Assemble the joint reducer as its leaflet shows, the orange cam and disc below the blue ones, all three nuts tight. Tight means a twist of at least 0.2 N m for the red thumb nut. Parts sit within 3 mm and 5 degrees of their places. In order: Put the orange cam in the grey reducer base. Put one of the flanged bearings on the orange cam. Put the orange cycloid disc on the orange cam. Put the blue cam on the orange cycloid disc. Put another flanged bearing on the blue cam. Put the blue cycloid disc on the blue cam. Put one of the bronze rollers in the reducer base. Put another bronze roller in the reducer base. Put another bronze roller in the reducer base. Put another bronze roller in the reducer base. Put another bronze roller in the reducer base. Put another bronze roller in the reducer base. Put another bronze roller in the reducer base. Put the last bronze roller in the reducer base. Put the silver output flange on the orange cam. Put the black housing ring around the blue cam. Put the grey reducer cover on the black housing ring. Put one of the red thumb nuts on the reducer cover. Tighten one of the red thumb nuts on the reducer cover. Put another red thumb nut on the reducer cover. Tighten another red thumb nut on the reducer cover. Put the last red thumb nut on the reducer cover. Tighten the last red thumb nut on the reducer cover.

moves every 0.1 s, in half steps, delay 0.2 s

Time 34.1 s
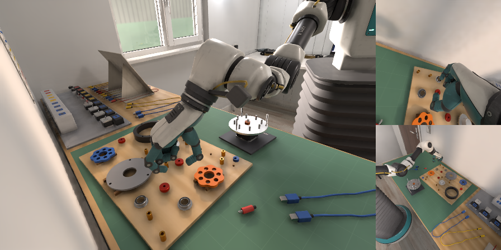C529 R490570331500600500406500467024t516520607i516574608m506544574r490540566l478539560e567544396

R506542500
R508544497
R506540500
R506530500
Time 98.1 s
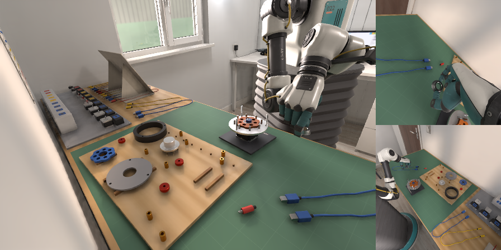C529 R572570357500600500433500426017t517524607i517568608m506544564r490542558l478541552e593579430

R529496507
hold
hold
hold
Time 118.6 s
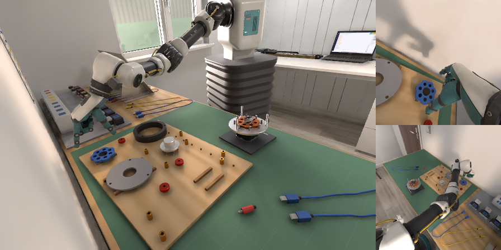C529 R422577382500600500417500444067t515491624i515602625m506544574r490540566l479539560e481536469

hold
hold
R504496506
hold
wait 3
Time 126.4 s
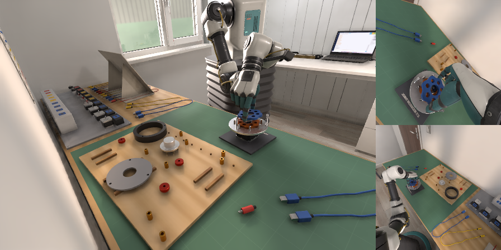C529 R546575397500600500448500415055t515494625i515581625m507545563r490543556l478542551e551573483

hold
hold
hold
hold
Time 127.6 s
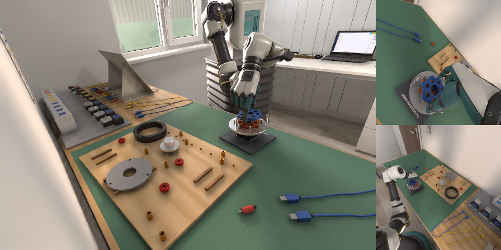C529 R546575397500600500448500415054t514494625i516582625m507545563r490543556l478542551e550573483

Rt502514502i500485498
hold
hold
hold
hold
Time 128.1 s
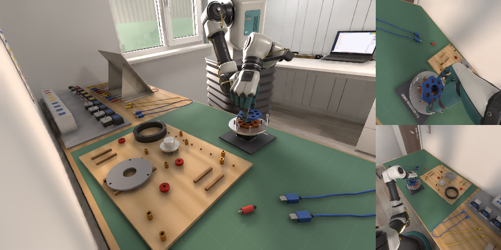C529 R546575397500600500447500415054t515494624i515581625m507545563r490543556l478542551e550573483

hold
hold
R500498500
R499500497
R498502495500498500500
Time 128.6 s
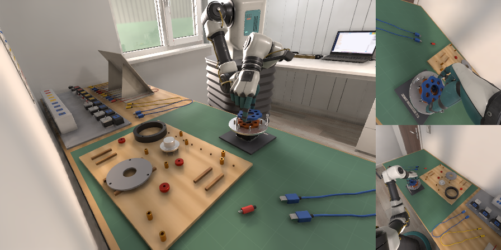C529 R546575397500600500448500415054t515494624i515581625m507545563r490543556l478542551e550573483

R496504492
R496504492
R499502497
R502502501
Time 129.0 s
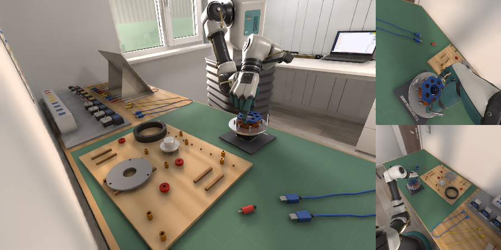C529 R545577395500600500448500414055t515494624i515581625m507545563r490543556l478542551e549573482

R503502503
R501502503
R501502503
R501502503
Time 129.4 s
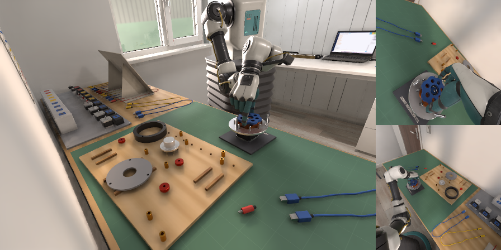C529 R545578395500600500448500414055t515494624i515581625m507545563r490543556l478542551e549573482

R501502503
R501496503
hold
hold
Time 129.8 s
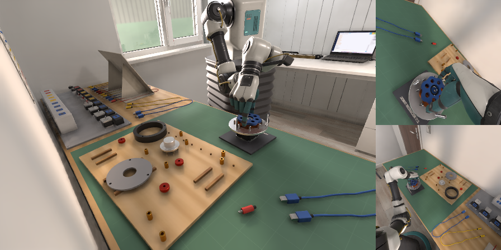C529 R545578395500600500448500414055t515494624i515581625m507545563r490543556l478542551e548573482

hold
hold
hold
hold
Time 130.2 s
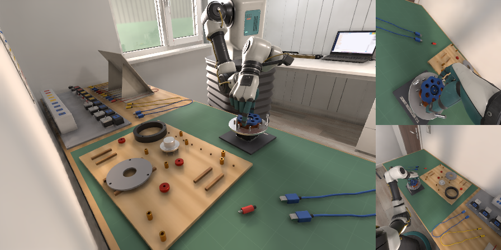C529 R545578395500600500448500414055t515494624i515581625m507545563r490543556l478542551e548573482

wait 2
R501496503
R501494503
R499494502500502500500
R499496502
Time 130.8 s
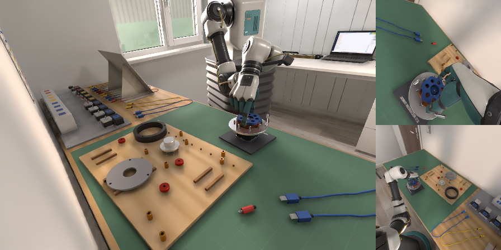C529 R545578395500600500448500414055t515494624i515581625m507545563r490543556l478542551e548573482

R499498502500502500500
R501500503
R501502503
R501502503
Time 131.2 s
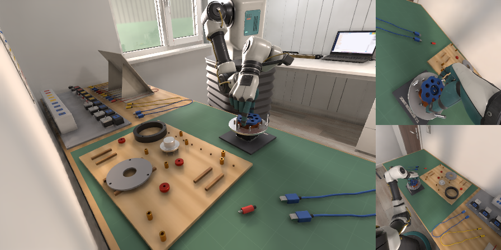C529 R545578395500600500447500415055t515494624i515581625m507545563r490543556l478542551e548573482

R501502503
R501500503
R501500503
hold
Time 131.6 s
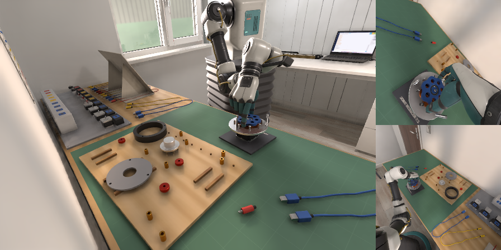C529 R545579395500600500447500415055t515494624i515581625m507545563r490543556l478542551e548574483

hold
hold
Rt500509502i501491500
Rt500501500i500499500
Rt500498500i500502500
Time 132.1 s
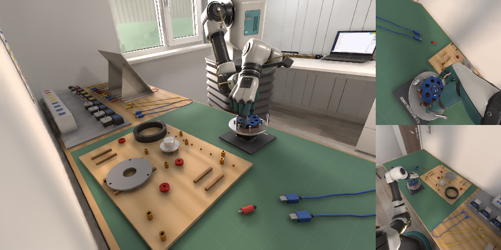C529 R545579395500600500447500415055t515494624i515581625m507545563r490543556l478542551e548574483

Rt500497499i500504500
Rt500495499i500511500m500500502r500499501l500499501
Ri500522499m500499506r500499502l500500503
Ri500517499m500498507r500498506l500499504
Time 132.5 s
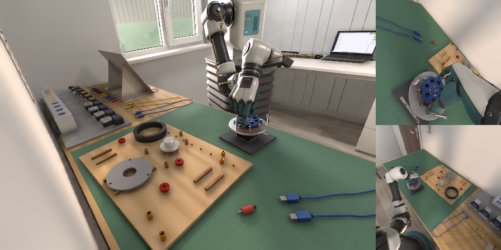C529 R545579395500600500447500415059t515491624i515585625m507545563r490543556l478542551e548574483

Ri500510498m500499507r500499504l501498506
Rm500500506r500499507l501498503
Rt500501501l501500502
Rr500499503l500500502
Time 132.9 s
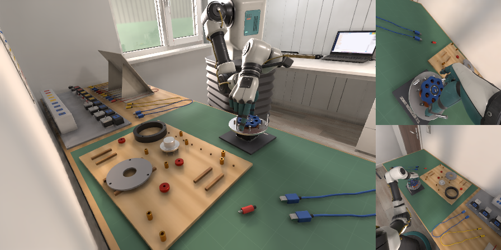C529 R545579395500600500447500415071t515487623i515603625m507543571r490541561l478540556e548574483

Rr500500502
hold
hold
R501490503l501499501
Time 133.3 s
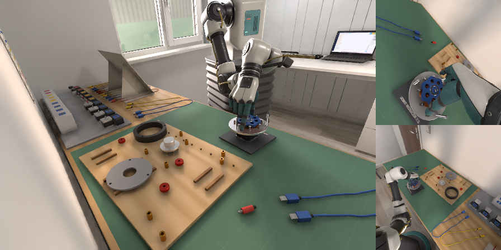C529 R545579395500600500447500415069t515488623i515602625m507544574r490540566l478540559e548574483

R501478503m500500501
R501462503
R501450503
R501446503
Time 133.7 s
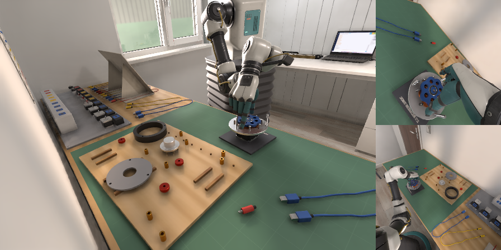C529 R545575395500600500447500415069t515488623i515602625m507544574r490540566l479539560e549573481

R501446503
R501456503
R501474503
hold
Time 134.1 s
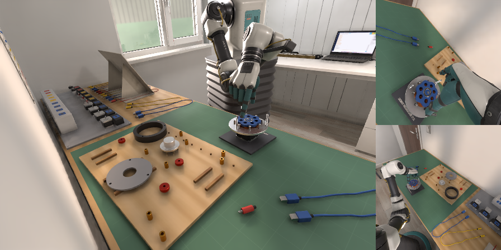C529 R545566395500600500447500415069t515489623i515602625m507544575r490540566l479539560e550569476

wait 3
Ri501503499
Ri502503499m499500508
Ri505504499m498508527
Rt500499500i507504499m499534545
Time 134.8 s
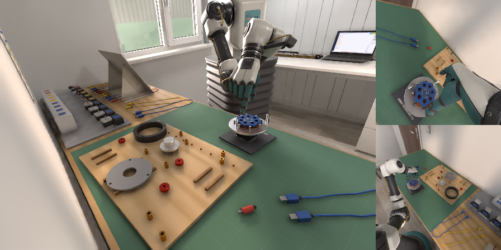C529 R545565395500600500447500415069t515489623i516602625m506543576r490540566l479539560e550569475

Ri507504499m500557541
Ri504504499m501547523
Rm502530504
Rm501514499
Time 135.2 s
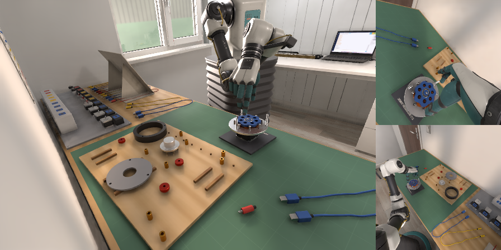C529 R545565395500600500447500415096t515488623i523604625m505596626r490540566l479539560e550569475

hold
R495500496500496500500t500509501i500490501m500488500
R480506484500488500500t500512501i500488501m500487500
R464514470500476500500t500515501i500487500m500488500
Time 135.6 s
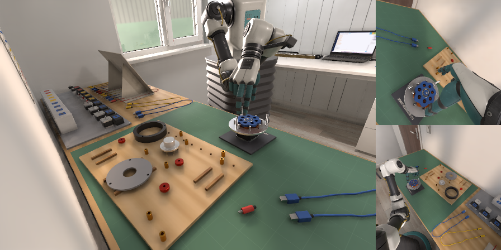C529 R544566395500600500448500415096t515490623i523603625m506603625r490540566l479539560e550569475

R452520458498468499500t500513500i500489500m500488500
R444524451498462499500t500513500i500488500m500488500
R441526448498460499500t500513500i500488500m500488500
R444524449498462499500t500512500i500489500m500488500
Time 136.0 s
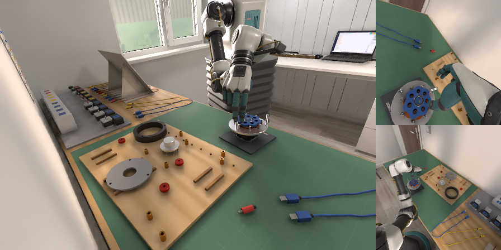C529 R535570386500600500467500406063t515507624i523586626m506585625r490540566l479539560e533569473

R451520454498466499500t500510500i500488500m500488500
R457518460498470499500t500509500i500488500m500488500
R466514470498476499500t500509500i500495500m500495500
R475508480498482499500t500504500i500495500m500496500
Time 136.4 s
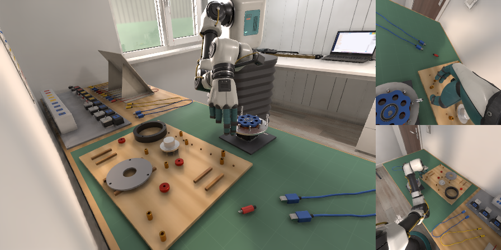C529 R524576376500600500491500400035t515520624i523571626m506570625r490540566l479539560e517564470

Rt500503500
R498496499t500500499i500499500m500499500
Rt500506499i500497499m500497499r500500499l500500499
Rt500501500i500499500m500499500r500499500l501500500
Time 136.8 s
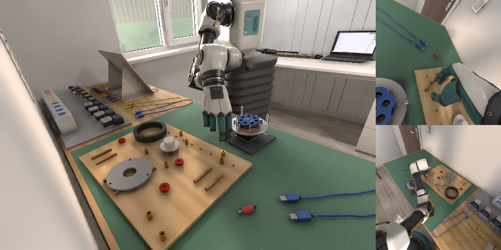C529 R521577373501600500499500400026t515526624i523567625m506566625r490540566l479539560e513562470

Rt500505499i500496499m500497499r500500499l500500499
Rt501509498i500495499m500495499r500500497l501500497
Rt500500501i500501500m500501500r500501500l500500501
Rr500500501l500500501
hold
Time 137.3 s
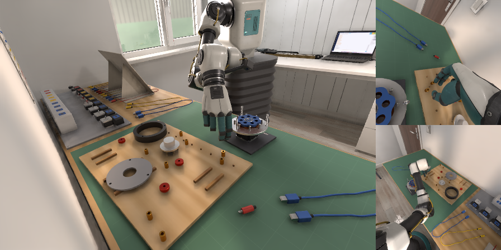C529 R521577373501600500499500400014t516533623i523562624m506562624r490540564l479539558e512563470

hold
R502498501500484500500t500499500
R502502501500466500500
R499502502500458500500
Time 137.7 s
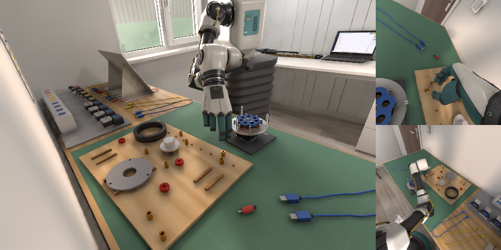C529 R521577373501600500500500400022t515529625i523566625m506566625r490540566l478539559e512562470

R501502503500458500500
R502502501500460500500
R502502501498460499500
R502502501498460499500
